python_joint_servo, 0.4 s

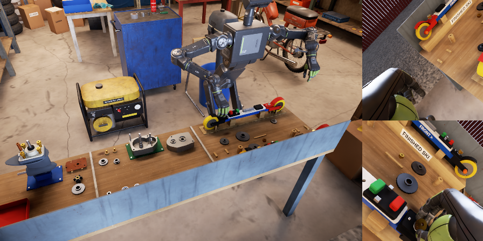R joints 7 81 -25 118 53 -46 34, 416 -361 104, -1 0 -100, 99 14 0, 13, tips 10 35 124, 22 62 126, 3 63 125, -13 56 122, -28 58 109. L joints 44 82 -42 132 67 -64 36, 402 288 223, 0 -1 -100, -96 27 0, 23, tips 15 -21 125, 15 -73 126, 6 -43 74, -10 -40 66, -21 -39 59. Torso joints 442. Base. Camera 1494 -1088 1089, -71 29 -64, 37 93 1
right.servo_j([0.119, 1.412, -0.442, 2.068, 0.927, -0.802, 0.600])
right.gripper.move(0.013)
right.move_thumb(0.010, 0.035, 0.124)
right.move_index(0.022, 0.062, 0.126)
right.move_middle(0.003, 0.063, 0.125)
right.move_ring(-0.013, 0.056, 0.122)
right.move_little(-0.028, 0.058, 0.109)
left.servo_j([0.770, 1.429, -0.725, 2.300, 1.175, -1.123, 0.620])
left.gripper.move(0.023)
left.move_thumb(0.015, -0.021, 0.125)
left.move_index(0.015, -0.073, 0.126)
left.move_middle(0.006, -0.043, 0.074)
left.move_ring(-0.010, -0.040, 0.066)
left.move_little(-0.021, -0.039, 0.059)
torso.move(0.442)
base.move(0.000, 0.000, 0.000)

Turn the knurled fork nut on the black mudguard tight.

right.servo_j([0.116, 1.400, -0.435, 2.081, 0.872, -0.840, 0.672])
right.gripper.move(0.000)
right.move_thumb(0.023, 0.072, 0.105)
right.move_index(0.020, 0.040, 0.117)
right.move_middle(0.005, 0.050, 0.120)
right.move_little(-0.028, 0.059, 0.109)
left.servo_j([0.770, 1.429, -0.725, 2.300, 1.174, -1.124, 0.620])
left.gripper.move(0.022)
